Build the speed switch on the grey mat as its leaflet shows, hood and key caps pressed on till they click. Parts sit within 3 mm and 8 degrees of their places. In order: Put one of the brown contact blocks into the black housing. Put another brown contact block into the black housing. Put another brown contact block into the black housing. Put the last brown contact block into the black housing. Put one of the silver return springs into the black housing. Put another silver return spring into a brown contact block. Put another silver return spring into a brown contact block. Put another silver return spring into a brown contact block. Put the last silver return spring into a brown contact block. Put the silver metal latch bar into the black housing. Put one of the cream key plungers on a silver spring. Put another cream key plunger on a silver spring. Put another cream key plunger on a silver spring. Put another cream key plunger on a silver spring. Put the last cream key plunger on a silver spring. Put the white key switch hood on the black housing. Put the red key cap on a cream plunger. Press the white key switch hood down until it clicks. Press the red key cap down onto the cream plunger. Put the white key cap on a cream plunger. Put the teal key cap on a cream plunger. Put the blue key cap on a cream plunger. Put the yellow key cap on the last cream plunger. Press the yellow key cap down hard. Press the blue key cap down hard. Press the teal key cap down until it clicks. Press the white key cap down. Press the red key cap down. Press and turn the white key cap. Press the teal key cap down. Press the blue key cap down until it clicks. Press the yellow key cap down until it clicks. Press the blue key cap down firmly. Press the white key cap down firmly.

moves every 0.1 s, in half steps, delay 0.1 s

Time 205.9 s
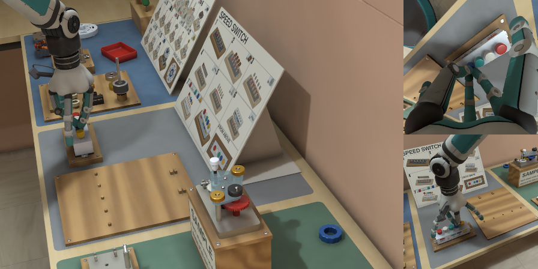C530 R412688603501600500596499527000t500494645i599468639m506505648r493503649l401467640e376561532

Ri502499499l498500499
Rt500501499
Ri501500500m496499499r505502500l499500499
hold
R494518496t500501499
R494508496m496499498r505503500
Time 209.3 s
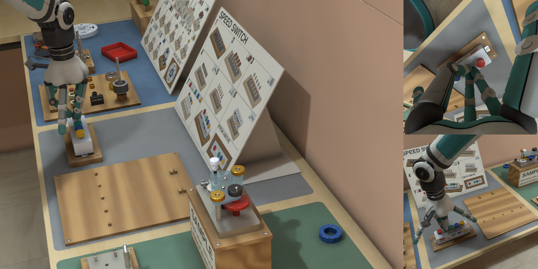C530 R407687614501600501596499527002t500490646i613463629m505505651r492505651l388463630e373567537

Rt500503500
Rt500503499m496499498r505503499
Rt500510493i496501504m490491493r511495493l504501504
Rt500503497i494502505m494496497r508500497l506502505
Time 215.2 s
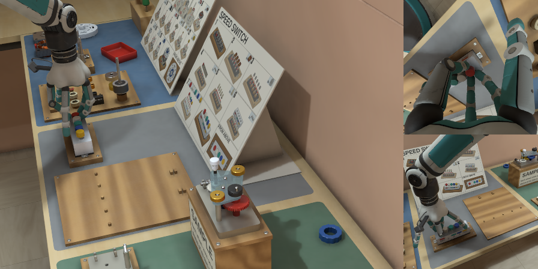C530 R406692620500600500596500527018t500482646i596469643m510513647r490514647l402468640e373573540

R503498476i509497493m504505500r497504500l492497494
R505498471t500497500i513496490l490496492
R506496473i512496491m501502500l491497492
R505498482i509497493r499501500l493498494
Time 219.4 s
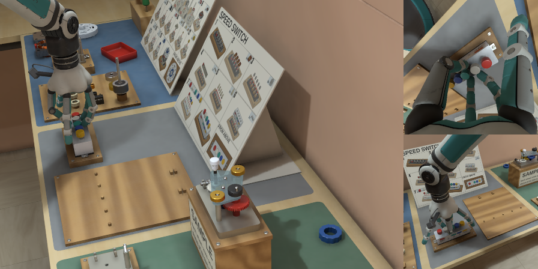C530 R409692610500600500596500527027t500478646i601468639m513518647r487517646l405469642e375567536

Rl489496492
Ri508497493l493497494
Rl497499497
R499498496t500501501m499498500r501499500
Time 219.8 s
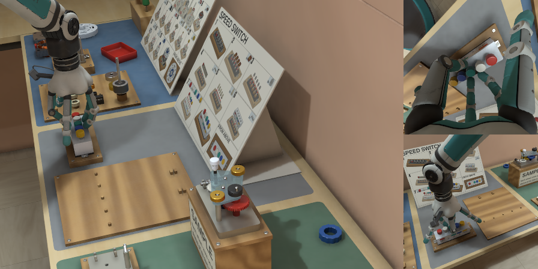C530 R410692608500600500596500527030t500477646i605466636m514519647r486519646l390464631e375566535

Rt500504501m497495500r503496500
hold
Rt500506500m496495500r503496500
Rt500506500m496495500r503496500
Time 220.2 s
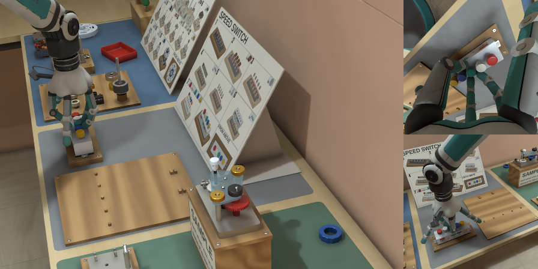C530 R410692608500600500596500527024t500480647i612463630m512516647r488516647l390464632e375566535

Rt500506500m496495500r503496500
Rt500501499m499499499r503495500
Rt500506496m496495496r503496497
Rt500511494i497501503m494492494r505493495l501500500
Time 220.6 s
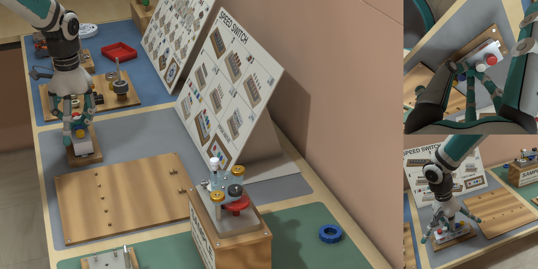C530 R410692608500600500596500527017t500484648i613463629m510513648r490514648l390464632e375566535

Rt500513493i493502506m493491494r506492494l504501503
Rt500510495i492502507m495493496r505494496l506502505
Ri493502506l504501503
Ri494502505l502501502
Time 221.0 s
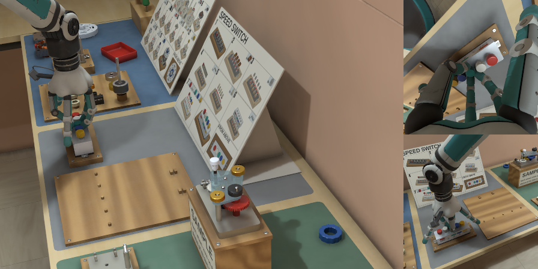C530 R410692608500600500596500527015t500485647i607465634m509512647r490513647l397466637e375566535

Ri495502504m495492495r505493495l501500501
hold
hold
R499496498
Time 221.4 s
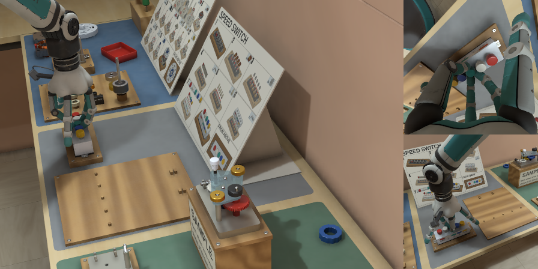C530 R410692608500600500596500527015t500485647i601467639m509512647r491513646l400467640e375566535

R499492498i499500501l500501500
R499490498
R499488496
R499488496
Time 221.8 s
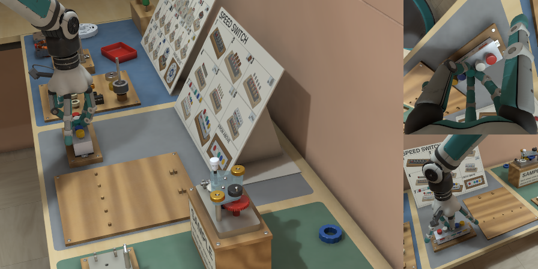C530 R410691608500600500596500527015t500485647i599467640m509512647r491513646l402469642e375565535

hold
R497492499t500511494m494492495
Rt500512493m493491494r506492495l497498498
Rt500513492m492490493r507490493
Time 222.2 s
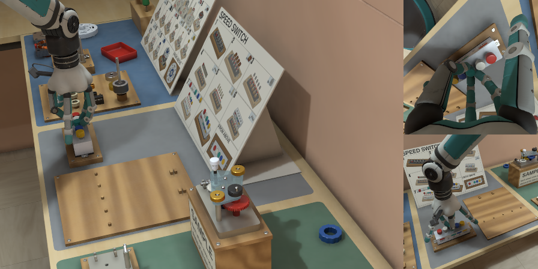C530 R410690608500600500596500527015t500485647i599467640m509512647r491513646l403469642e375565535

Rt500510494m494492495r505493495l498499499
R499498498t500503499m498497499r502497499l501501500
R499504498t500499500m501500500r499500500l502501501
R499506496t500499500m501500500l501501501
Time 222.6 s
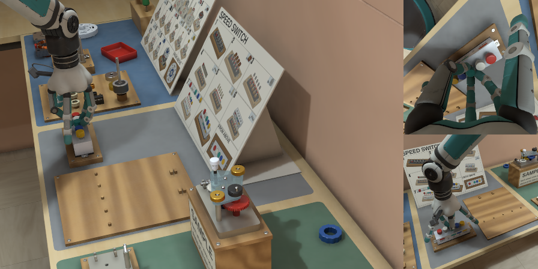C530 R410690608500600500596500527016t500485647i599467640m509513647r490514647l402468641e375565535

R499506496t500499500m501501500r500501500l503501502
Rt500499500r500501500l503501502
R499500496t500497499i501500499m502503499r498503499l499500499
R502498487t500493499i505499496m504505499r496505499l492497495
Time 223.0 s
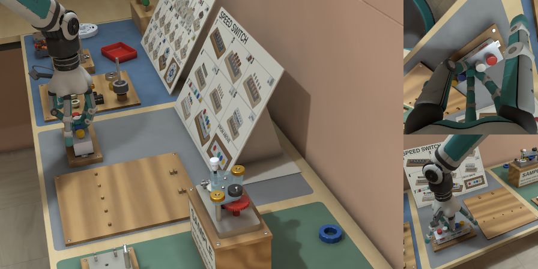C530 R410692608500600500596500527019t500482647i599467640m510514648r489515647l405470643e375566535

R505498475t500494500i508498494l489496492
R505498471i510497492m502503500r498502500l489496492
R506498473t500499500i508497493r499501501l491497493
Ri506498495l493497494
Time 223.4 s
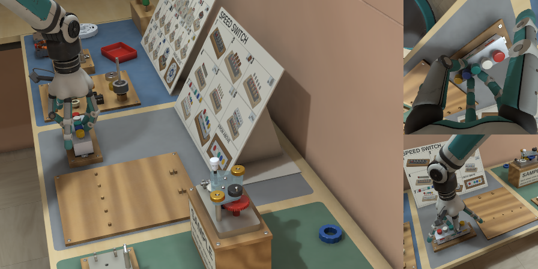C530 R411692604500600500596500527031t500477647i606466635m514518647r486519646l395466636e376564533

R500498494l495498495
Ri502499498
hold
Rt500501500m499499500r501498500
Rt500505500i501500499m497496500r503496500
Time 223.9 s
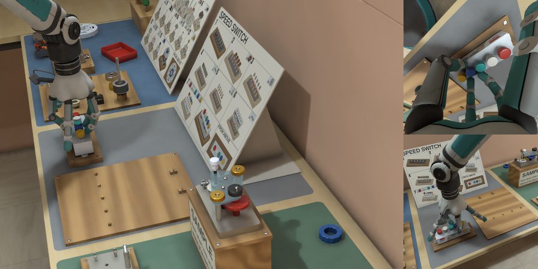C530 R411692603500600500596500527031t500476646i612463630m514519647r486519647l390464632e376563533

Rr503495500
Rt500505500m497496500r504495500
Rt500505500m497496500r504495500
Rt500505500m497496500r504495499
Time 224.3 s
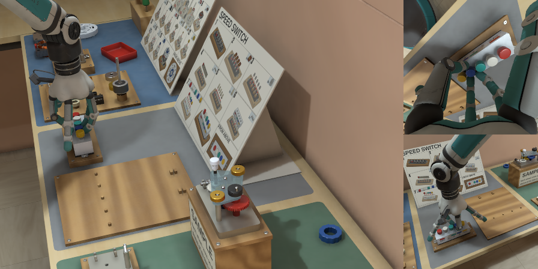C530 R411692603500600500596500527020t500482646i613463629m511515647r489514647l391464632e376563533

Rt500505500m497496500
Rt500503498i499500501m498497498r503497498
Rt500507495i496501504m495494495r505493495l499500499
Rt500512492i494502505m493491493r508490493l502501502
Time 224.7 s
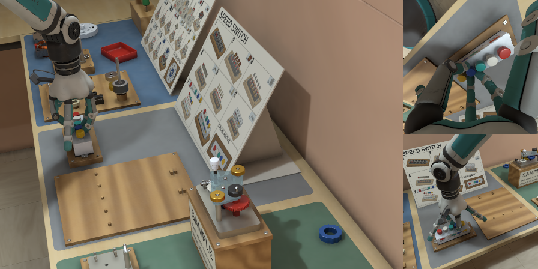C530 R411692603500600500596500527016t500484647i613463629m510513647r491513648l391464632e376563533

Rt500513492i494502505m493491493r507490493l505502504
Ri494502505l506502505
Rt500512493i494502505l505502504
Ri494502505l505502504
